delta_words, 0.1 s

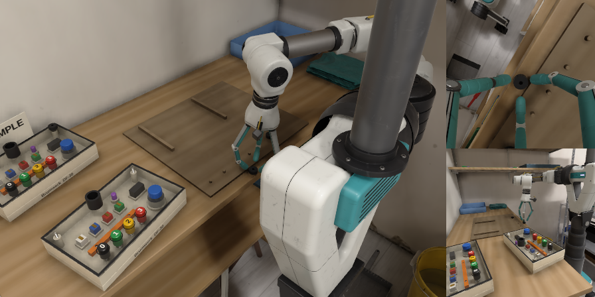R 86 677 751, -6 100 5, -73 -8 68, 33, tips 0 -23 200, 20 12 200, -20 12 200. Base. Camera 711, 0 64 77, 100 0 0

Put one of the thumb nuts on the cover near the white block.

R down 16 tipaway 0 close 1t500500500i500500500m500500500 B500500500
